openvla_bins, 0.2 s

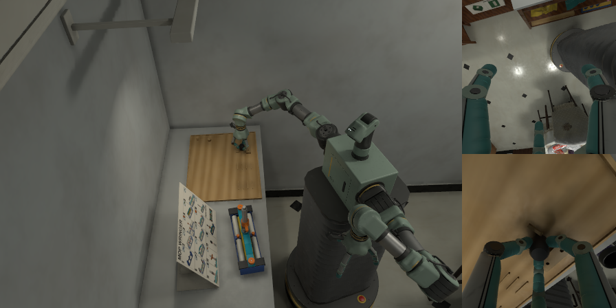R 65 -46 2289, 5 71 71, 99 -14 7, 27, tips 0 -20 145, 19 10 145, -19 10 145. L 425 367 1324, 6 70 71, -30 -66 68, 142, tips 0 82 147, 71 -41 147, -71 -41 147. Base. Camera 1624, -6 -70 -71

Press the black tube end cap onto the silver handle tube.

128 125 125 128 128 128 20 128 128 128 128 128 128 128 128 128 128 128 128 128 128 128 255 128 128 128 128 128 128 128 128 128 128 128 128
